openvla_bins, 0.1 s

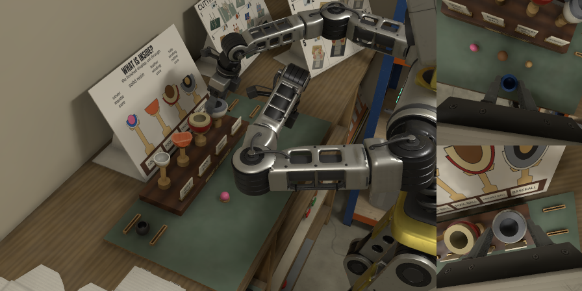R -4 -129 1492, -23 66 72, 46 -58 67, 72. L 132 -18 1323, -23 67 71, 41 -59 69, 34. Base. Camera 992, 0 -76 -65

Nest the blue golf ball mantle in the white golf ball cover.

128 126 126 128 128 128 167 110 128 122 128 125 126 69 128 128 128
